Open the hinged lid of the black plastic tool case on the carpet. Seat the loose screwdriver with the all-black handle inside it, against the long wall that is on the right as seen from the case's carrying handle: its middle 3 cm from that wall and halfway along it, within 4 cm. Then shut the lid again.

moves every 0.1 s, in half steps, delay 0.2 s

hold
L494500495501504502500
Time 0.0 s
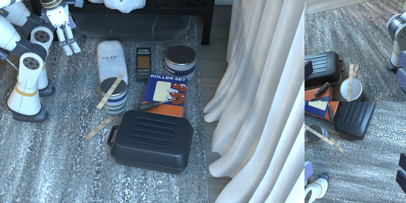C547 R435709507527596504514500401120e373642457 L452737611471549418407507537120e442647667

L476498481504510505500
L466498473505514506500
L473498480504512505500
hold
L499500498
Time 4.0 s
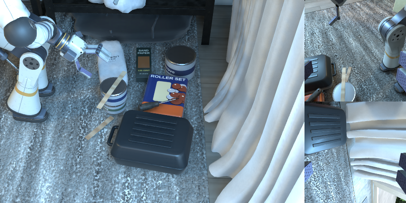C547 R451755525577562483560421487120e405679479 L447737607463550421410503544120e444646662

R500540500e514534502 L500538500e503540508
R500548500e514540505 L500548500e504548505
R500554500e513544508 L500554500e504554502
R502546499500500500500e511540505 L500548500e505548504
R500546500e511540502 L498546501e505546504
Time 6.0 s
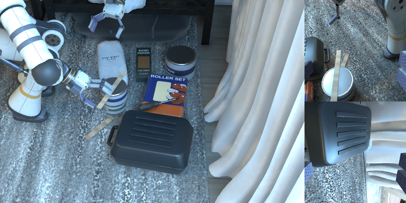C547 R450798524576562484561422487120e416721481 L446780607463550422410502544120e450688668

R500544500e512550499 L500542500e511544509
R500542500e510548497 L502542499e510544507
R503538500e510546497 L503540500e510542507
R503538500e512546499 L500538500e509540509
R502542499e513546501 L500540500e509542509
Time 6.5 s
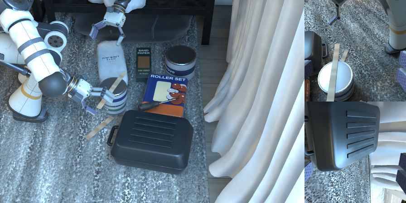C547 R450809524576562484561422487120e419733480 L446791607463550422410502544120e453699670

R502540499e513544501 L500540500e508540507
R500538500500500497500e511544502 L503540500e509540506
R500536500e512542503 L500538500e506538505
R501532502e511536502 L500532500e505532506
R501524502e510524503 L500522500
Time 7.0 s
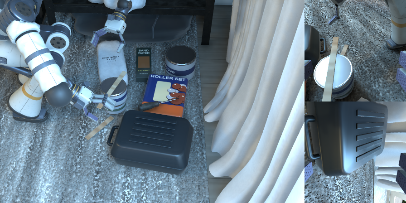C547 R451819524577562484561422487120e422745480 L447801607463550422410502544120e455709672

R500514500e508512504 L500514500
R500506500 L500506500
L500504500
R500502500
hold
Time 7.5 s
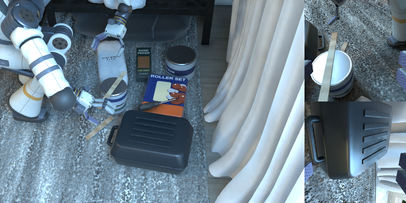C547 R451824524577561484560421487120e424750481 L447806607463550422410502544120e456714673

hold
R521518495500500503500
R542534489
R559546486501500504500
R559548486
R552552489501500504500
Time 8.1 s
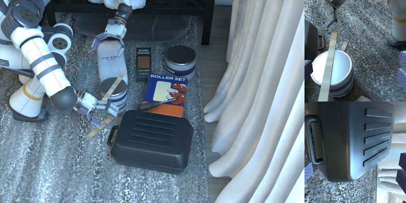C547 R455827523577562483561422487120e425750482 L447806607463550422410502544120e456714673

R536552491 L500500500499500498500
R524550495
R515544497501500502500
R513528498
R515512497
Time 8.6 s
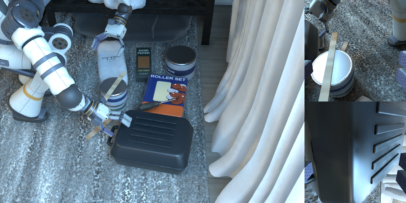C547 R467840521575564483562423487120e428752487 L447806607463550421410503544120e456715673

R512498496
R506492498
R506486498
R506484498
R506484498
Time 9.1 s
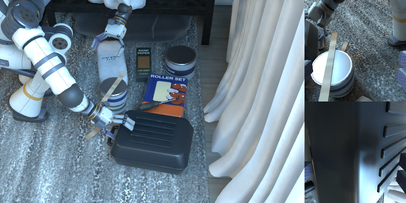C547 R469844520575565484563424486120e429753488 L447806607463550421410503544120e456715673

R504484499
R503478500499500496500
R503474500497500492500
R504466499499500491500
R507456500499500491500
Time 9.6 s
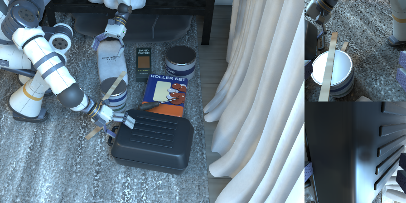C547 R470840520575564484563423486120e429751487 L447806607463550421410503544120e456715673

R510442497497500490500
R513428498498500487500
R519414496498500484500
R524404495497500482500
R532400494496502481500
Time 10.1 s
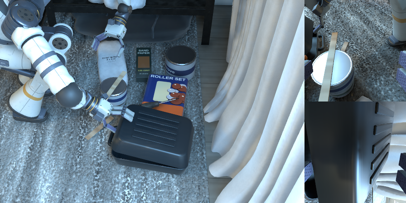C547 R470829520579559483558419488120e429746483 L447806607463549421410503544120e456715673

R537400493496502478500
R543404491496500478500
R540418490497500482460
R528448494498502487460
R512478499498502494460
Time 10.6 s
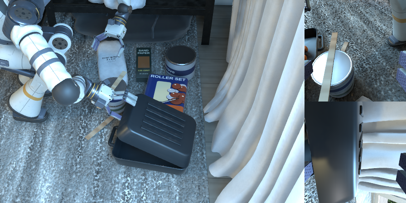C547 R476805519585549482548413490120e429736476 L447806607463549421410503544120e456715673

hold
hold
R502500499500500497460
R502500499500498497460
R500500500500498500471
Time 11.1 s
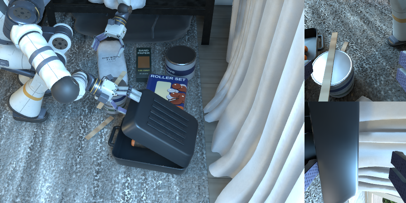C547 R480798518587545480544411491091e429733475 L447806607463550421410503544120e456715673

R500498500500500500500
hold
R500498500500500497490
R510484497498500487500
R524468495495500476489
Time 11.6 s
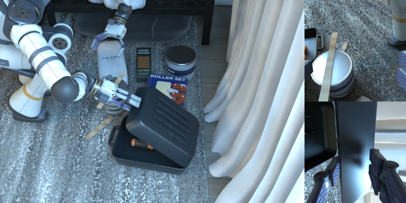C547 R480798518588544481543410491044e429733475 L447806607463550421410503544120e456715673

R539456492492500469500
R549450489491500464484
R558452487492500461500
R565452487493500463486e511506512
R569456486493500473500
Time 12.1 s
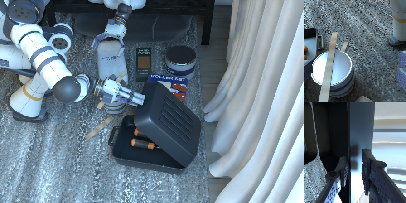C547 R487791517595525480525403495013e430734476 L447806607463550421410503544120e456715673

R573458484497500485500
R579462482500500497500
R583464481500500507500
R587468481503502518500
R595470480505502524500
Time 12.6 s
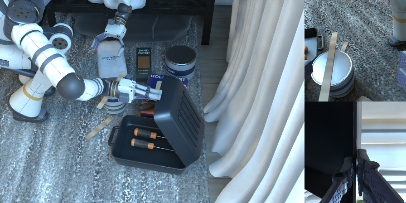C547 R505779513598503479503400499005e434731478 L447806607463550421410503544120e456715673

R598478478506500528500
R601484478506500532500
R601492478508500534500
R599498477506500532500
R598506478506500532500
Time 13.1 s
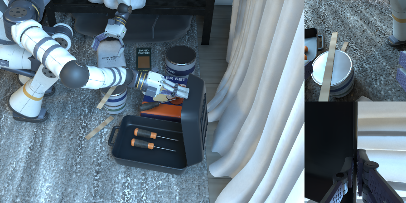C547 R530772507595524480524403495004e439718479 L446806607463550421410503544120e456715673

R593512479505500531500
R576512482503502525500
R561514485503502518528
R536510491
hold
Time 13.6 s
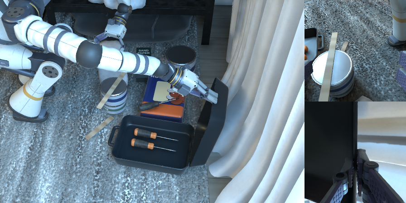C547 R553772502585550482549413490004e450710493 L446806607463550421410503544120e456715673

R502502499
hold
hold
hold
hold
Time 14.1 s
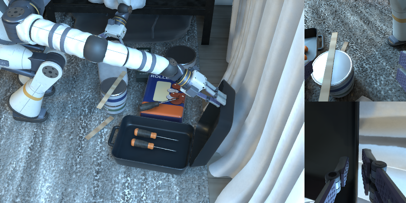C547 R560773501582555483554416488020e453711499 L447806607463550421410503544120e456715673

hold
hold
R478486504
R454472511501500502500
R428470523507502502500e463460436
R414486535514506505505
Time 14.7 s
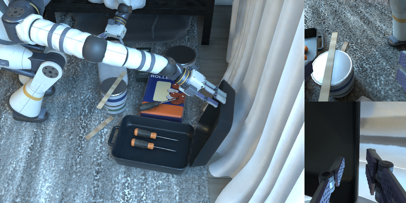C547 R557772501582555482553416488034e453710498 L447806607463549421410503544120e456715673

R410512546523512508500
R419540552528516512508
R424558556532518514500
R424560558535518514508
R424560558535518514500
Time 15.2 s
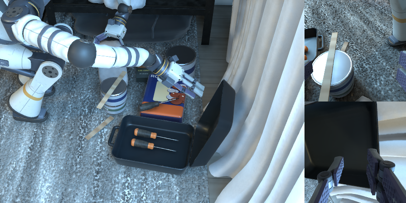C547 R536773512577562485556423470042e445705485 L447806607463549421410503544120e456715673

R423560557533518515503
R423560557532518514500
R424560558534518512503
R424560558534516512500
R425558557534516512503
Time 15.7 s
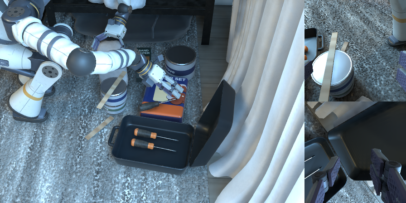C547 R517788526568573493556442441050e443711483 L447806607463550421410503544120e456715673

R424558556534518512500
R424560558535518514503
R425558557534516512500
R424558558534516512503
R425558557534516512500
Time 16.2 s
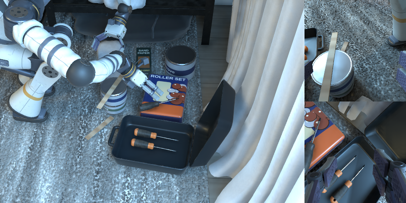C547 R498802541560580505550468419057e441722483 L447806607463550421410503544120e456715673

R430560556531516512500
R445570550527514510500
R464578542523510508500
R484576526514506505500
R499560516
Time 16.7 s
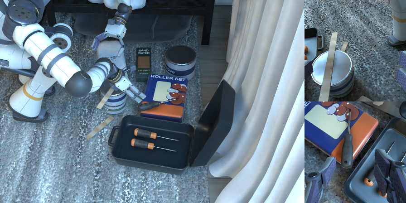C547 R482819554554582519539495408060e438737485 L447806607463550421410503544120e456715673

R506534505
R504512499500500500500
R502500499
hold
hold
hold
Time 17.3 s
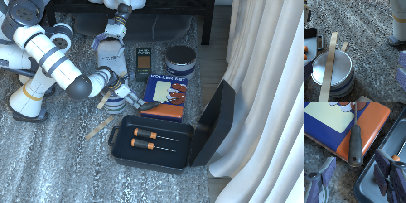C547 R481829557553582521538500407060e437745490 L447806607463550421410503544120e456715673

R512516503500500500497
R526534508500500500493
R535548514
R537550513500498500491
R533544511
R524536509
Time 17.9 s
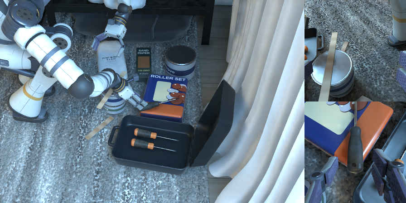C547 R486835559553582521538500407053e438748495 L447806607463550421410503544120e456715673

R518528507
R514520505
R507512502
R501504502502500499497
hold
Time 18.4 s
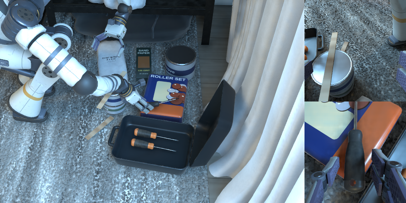C547 R492843561553582522539500408050e439752502 L447806607463550421410503544120e456715673

R500500500500500500460
R500500500500500500460
R500500500500500500460
R500500500500500500460
R500500500500500500490
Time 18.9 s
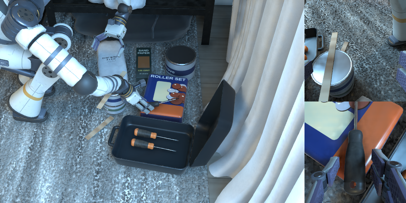C547 R492844561553582522539500408045e439753503 L447806607463550421410503544120e456715673

R500500500500500500490
R500500500500500500490
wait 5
R499476491500504500500
R497452480500508500500
R494436455497516500500
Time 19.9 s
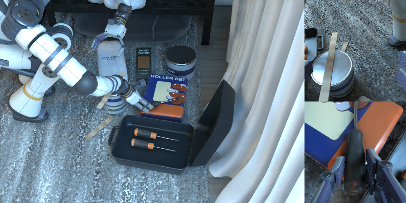C547 R492844561553582522538500408032e439753503 L447806607463550421410503544120e456715673

R489438431497522500500
R484456407497528500500
R482480397497532500500
R480494388497536500500
R480500388497536500500
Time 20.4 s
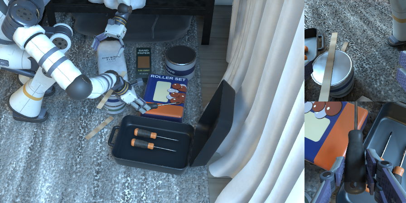C547 R489831546556582511522498402032e437745490 L447806607463549421410503544120e456715673

R480502388497536500500
R480506388494534499500
R480520395494530499500
R481536407497526500500
R483558426497520500500
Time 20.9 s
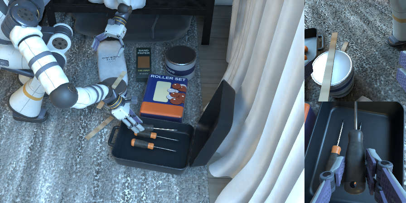C547 R484831518557582492492496400032e426742477 L447806607463549421410503544120e456715673

R489570448497514500500
R493570470
R495554484
R498530494
hold
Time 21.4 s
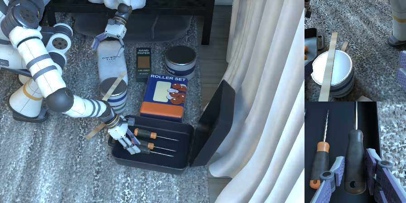C547 R481846503555582483479494402032e422747478 L447806607463550421410503544120e456715673

R500500503
hold
R500500500
R500510500
R498528501
R497542502
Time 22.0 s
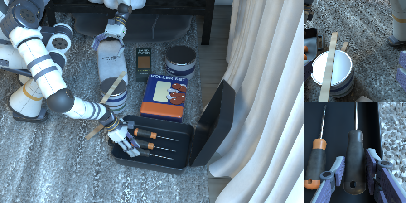C547 R481849503555582483479494402032e422750479 L447806607463550421410503544120e456715673

R498544501
R498536501
R498528501
R497516500500500500510
hold
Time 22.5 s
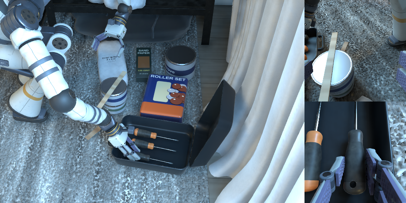C547 R481857503555582483479494402032e422755485 L447806607463550421410503544120e456715673

hold
R502500499
hold
hold
hold
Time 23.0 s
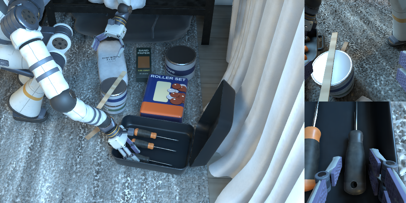C547 R481860503555582483479494402042e422757486 L447806607463550421410503544120e456715673

hold
R497472502
R496442505
R499412508497498500500
R506400508494494499500
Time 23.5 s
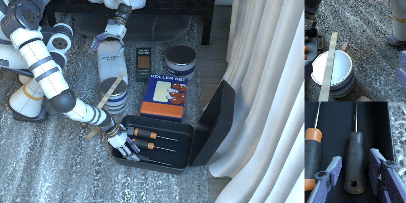C547 R480859503555582483479494402042e422756485 L447806607463550421410503544120e456715673

R525398507487486499500
R544408503478478501500e515456479
R557420503474472502500e524462492
R559428499473472500500
R562434500473472500500
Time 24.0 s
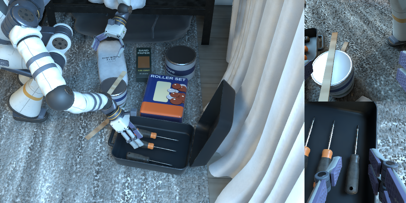C547 R486833505557580481490483402042e423743475 L447806607463549421410503544120e456715673

R562434500472472498497
R562434500472472498500
R562434500472472498500
R562432500471470501500
R560434501473472500500
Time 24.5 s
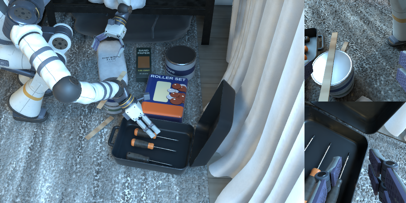C547 R501816504563574477514460409041e430734476 L447806607463550421410503544120e456715673

R562432500472472498500
R560434498472472498500
R559434499473472500500
R560432501473472500500
R562432500472472498500
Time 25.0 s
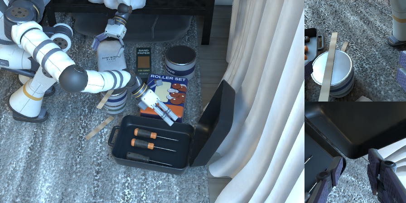C547 R516799504569568476535440428039e436724478 L447806607463550421410503544120e456715673

R562432500472470498497
R559434499473472500500
R560434501473472500500
R560434501472472498500
R562434500472472498496
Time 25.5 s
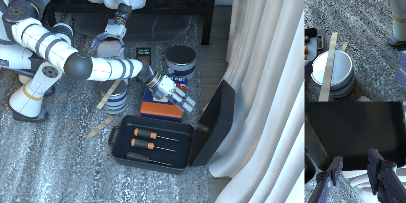C547 R532782504575563478549425455039e441714481 L447806607463550421410503544120e456715673

R568440498474472499500
R578452495477474499500
R581484488484484499500
R578514485493494500495
R565530487
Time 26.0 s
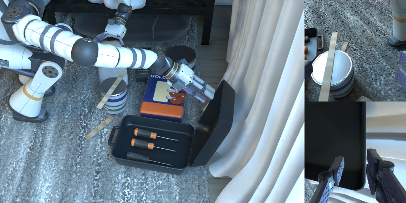C547 R549769503579558482556419486035e447706488 L447806607463550421410503544120e456715673

R546528491
R522516496500500497500
R508510497
hold
hold
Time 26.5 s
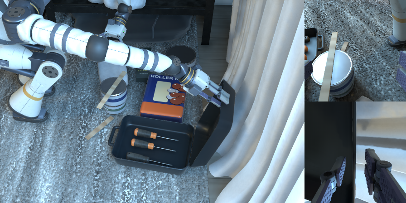C547 R562773501580558483556418488030e454713502 L447806607463550421410503544120e456715673

R500500500
R500500500500500500470
hold
hold
hold
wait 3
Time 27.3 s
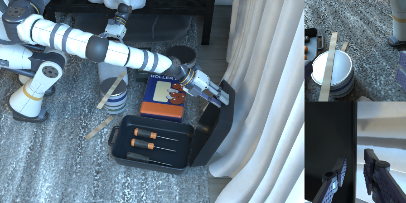C547 R561774501580557483556418488019e454713502 L447806607463550421410503544120e456715673

hold
R487498502498502497500
R460494507497502490500e475492446
R432490512496500481500
R410490519495500476500
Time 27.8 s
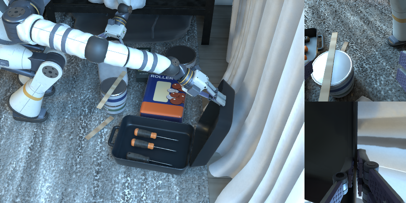C547 R560773501581555482554417488004e454713501 L447806607463549421410503544120e456715673

R401494523494498475500
R399498524494498475500
R399504524494498475500
R399510524494498475500
R398516523495498476500
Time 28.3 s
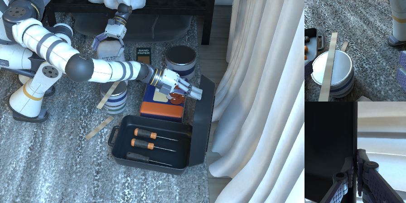C547 R537771506592531478531405493004e442716482 L447806607463549421410503544120e456715673

R401522523496498481500
R401530523497498490500
R401536523499500496500
R404542521500500503500
R407548521501498509500e479534495
